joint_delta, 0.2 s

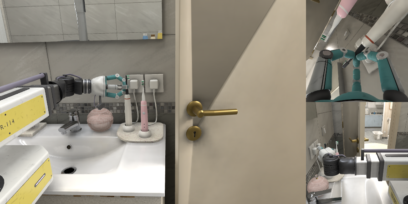R joints -87 27 27 -83 -67 -13, 306 576 206, 93 34 -11, -35 92 -17, 2, tips 0 -14 133, 4 4 132, -6 2 132. Torso joints 612. Camera 475 -364 432, -6 95 -30, 100 6 -3

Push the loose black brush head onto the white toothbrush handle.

R498500500487495518505t500516488i483488481m521490480
